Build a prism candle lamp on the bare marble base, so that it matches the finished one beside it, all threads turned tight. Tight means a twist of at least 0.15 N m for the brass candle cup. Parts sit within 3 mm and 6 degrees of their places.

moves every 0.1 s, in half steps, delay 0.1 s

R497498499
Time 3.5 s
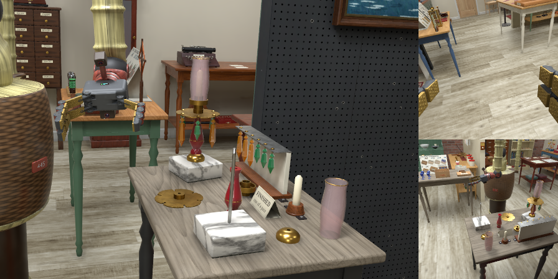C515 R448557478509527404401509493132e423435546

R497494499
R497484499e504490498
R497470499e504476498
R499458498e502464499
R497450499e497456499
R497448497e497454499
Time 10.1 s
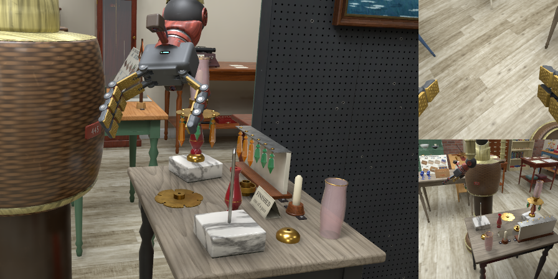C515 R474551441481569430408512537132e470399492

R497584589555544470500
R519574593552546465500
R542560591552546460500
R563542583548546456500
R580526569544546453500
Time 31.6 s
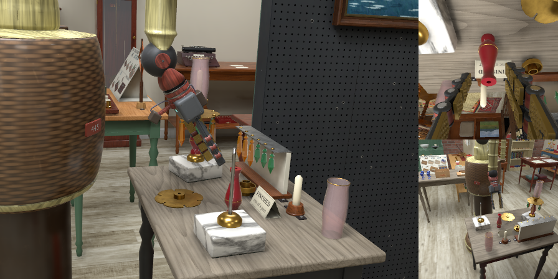C515 R506586543550585516468501595050e461423528

hold
R514508507
R530520513
R542528516
R544526515500500500480
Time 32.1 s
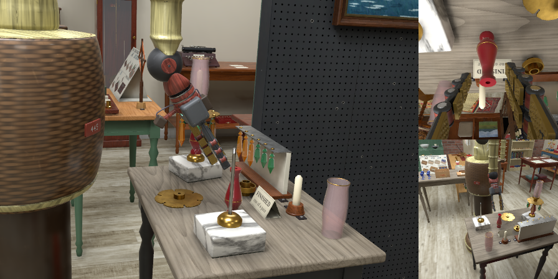C515 R511591545550585517468500595050e464428529

R539522513
R527516510
R513506505
hold
R497496497
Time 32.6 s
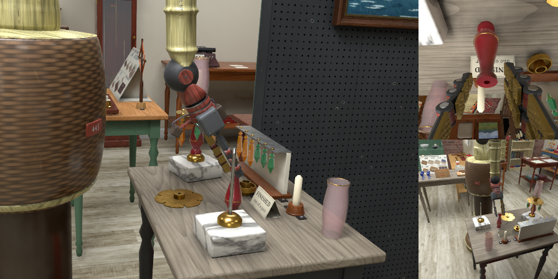C515 R518595548550585517468500595039e468432530

R497498497500500500483
hold
hold
hold
hold
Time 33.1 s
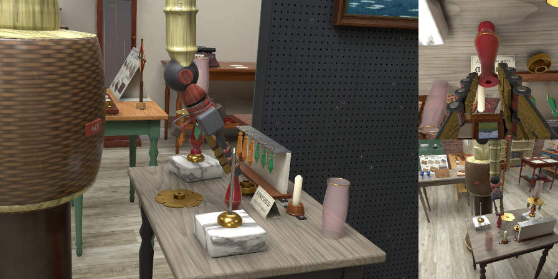C515 R518595547550585517468500595029e468432530

R497498499500500500490
hold
hold
R496480495
R494462492
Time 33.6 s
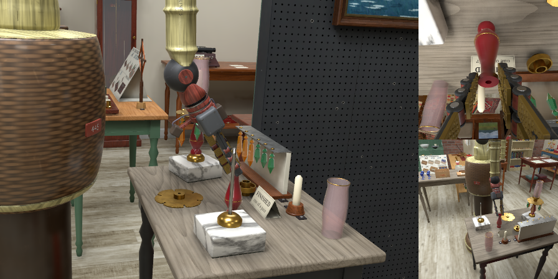C515 R518594547550585517468500595028e467432530

R495446485501504497500
R489440476
R488434470500506500500
R489428466500508500500
R487418458499510498500
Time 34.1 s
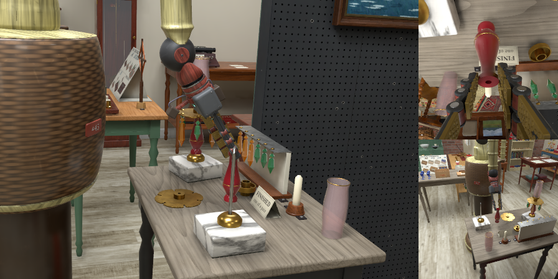C515 R516579541551585515472500596028e461417525

R484408450499510498500
R482400447500512500500
R481400445500512500500
R483400444499514498500
R483402444499514498500
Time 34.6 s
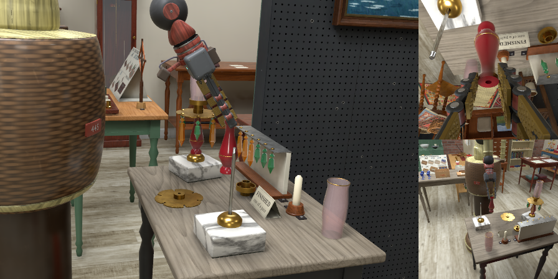C515 R511554527552585510482500598028e445395515

R483406448500512500500
R484414452500512500500
R489432461499510498500
R491450471499508498500
R495472485
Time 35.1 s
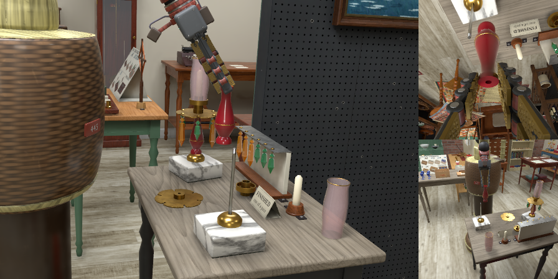C515 R508536517553585505491500600028e429383510

hold
hold
hold
R511498482500504500500
R525500464500508500500e523510492
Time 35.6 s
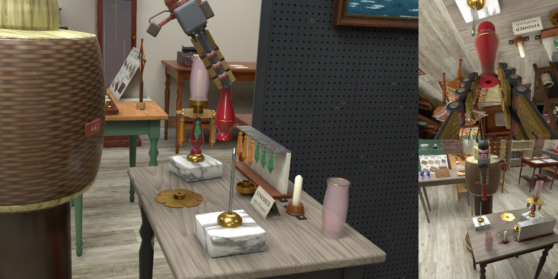C515 R509535515553585504493500600028e427381509

R531506462500510500500
R523508469499508498500
R512504483
hold
hold
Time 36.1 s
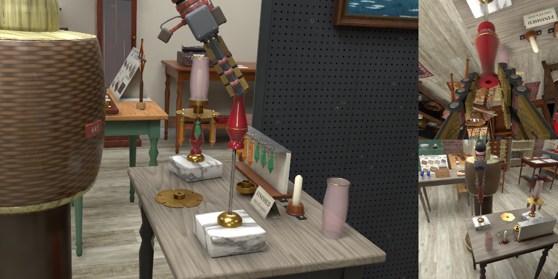C515 R514537509553585501498500600028e432383507

hold
hold
hold
R497498497
R495500498
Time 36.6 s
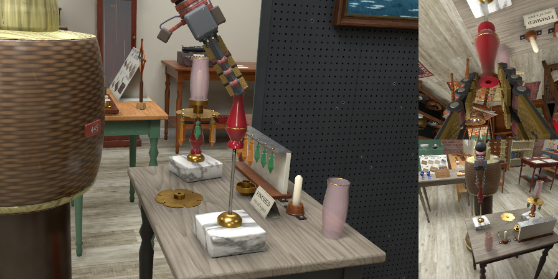C515 R514537509553585501498500600028e432384507

R495502498
R496502500
R497502499
R497502499
R497502499
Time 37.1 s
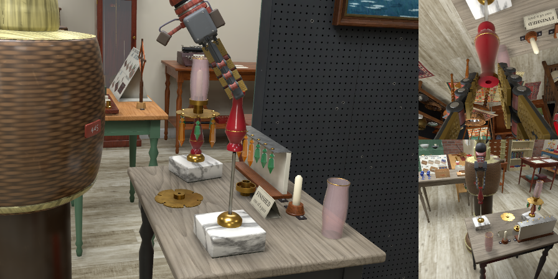C515 R514539509553585501498500600028e433385508

R497500497
hold
hold
hold
R497516499
R497536499
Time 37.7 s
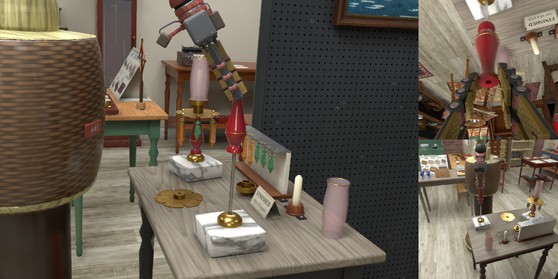C515 R514539509553585501498500600028e435386507

R497552499
R497554499
R497556499
R495554498
R495554498
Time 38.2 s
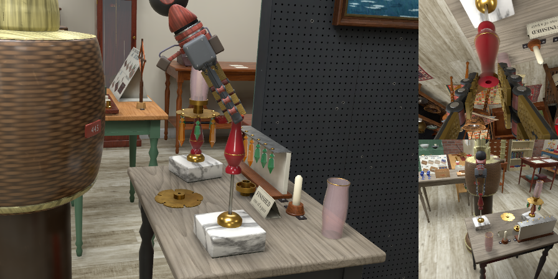C515 R514555509553585501498500600028e448397508

R496554500
R497556499
R497554499
R496550500
R496544500
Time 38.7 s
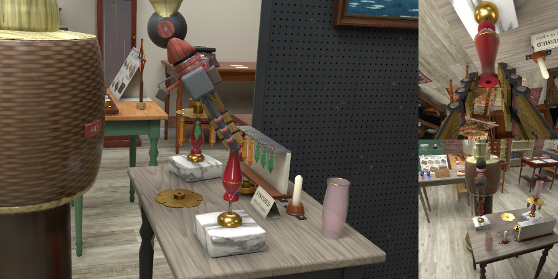C515 R514570509554584501498500600028e458410508

R496532500
R496518500
hold
R496498500
hold
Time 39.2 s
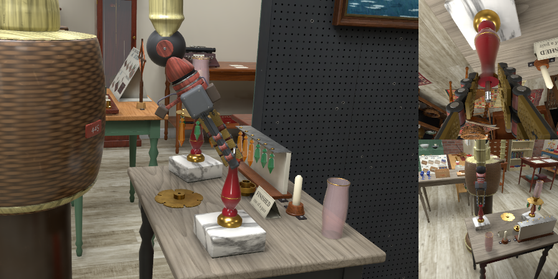C515 R514577509554584501498500600028e461415508

hold
R497496499500500500500
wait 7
R497496499500500500514
hold
hold
hold
hold
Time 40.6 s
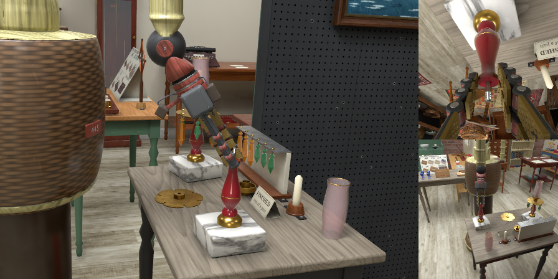C515 R514577509554584501498500600030e461415508

hold
hold
hold
hold
hold
R478488499500500500508
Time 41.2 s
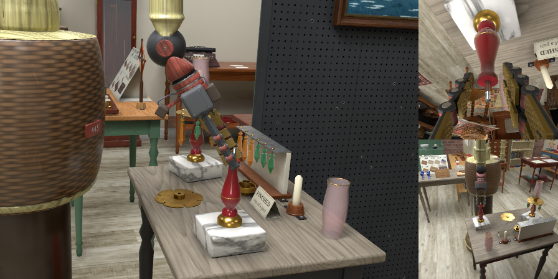C515 R514577509554584501498501600042e461415508

R458480500501500502510
R449478504501498502500
R451484509500494500500
R455502527500484500500
R460522547501474502500
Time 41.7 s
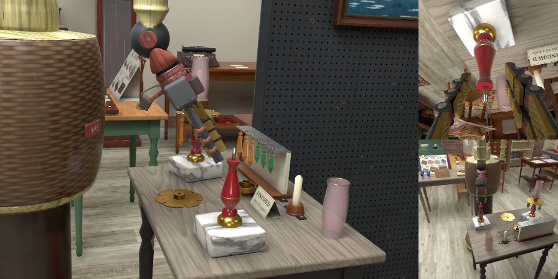C515 R504573511553585502495500600052e456411509

R462536561500468504500
R465540567500464504500
R461542569500462504500
R460542567501460502500
R463542568501460502500
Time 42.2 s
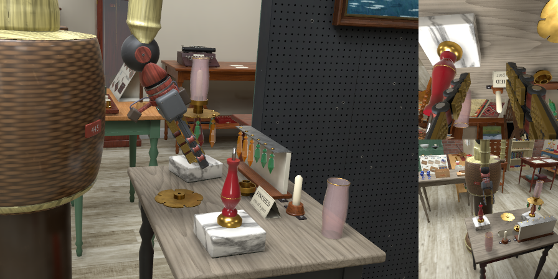C515 R493585529546587519462501592052e460420516

R463542568500460504500
R466542569500462504500e532542540
R465542567499462503500e538544544
R466544569499460503500
R467542571501460502500
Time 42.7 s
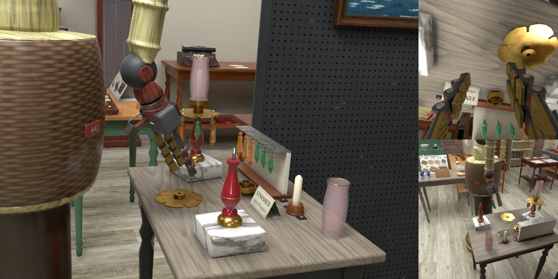C515 R485597548535588531432501573052e467432528

R467540566501464502500
R468536559499466503500
R473528548499474503500
R482518533501482502500
R490508516502490499500
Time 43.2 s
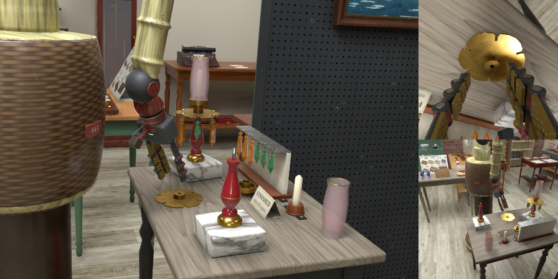C515 R478606562524589538416500554052e467440538

hold
hold
hold
R504516509
R512536521
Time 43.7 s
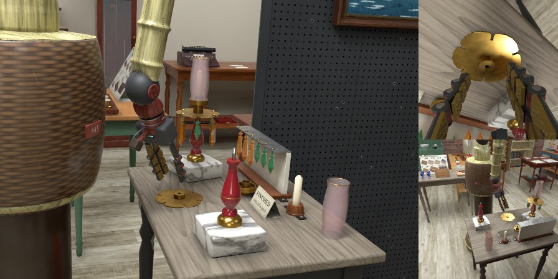C515 R478608563524589539415500552052e467442539

R516546526
R517544527500500500480
R514538525
R509528520
R504514509
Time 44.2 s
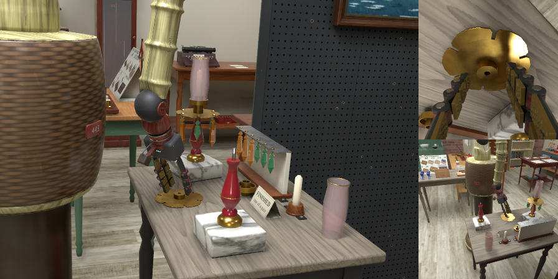C515 R483620570524589539415500552052e469454545

hold
hold
R497496499500500500481
R497498499
hold
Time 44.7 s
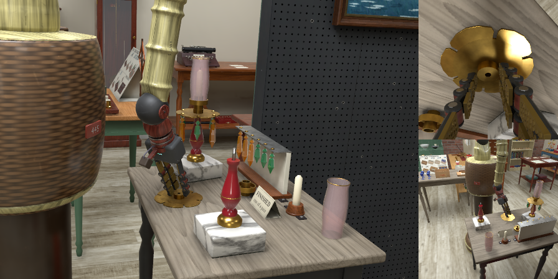C515 R483621570524589539415500552031e469454545

hold
hold
R497498499500500500490
hold
hold
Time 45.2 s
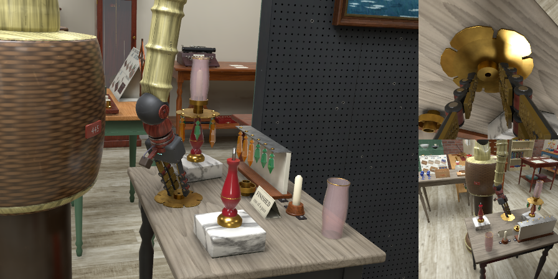C515 R483621570524589539415500552031e469454545

R500478496500502500500
R502460490500504500500
R509446482500508500500
R513442472500514500500
R522430461500522500500
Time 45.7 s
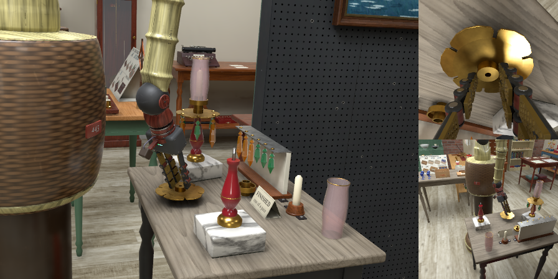C515 R485611567526589537418500557031e468445542

R527418452500526500500
R530412446500530500500
R533410443499532498500
R534410440499532498500
R534408440500532500500
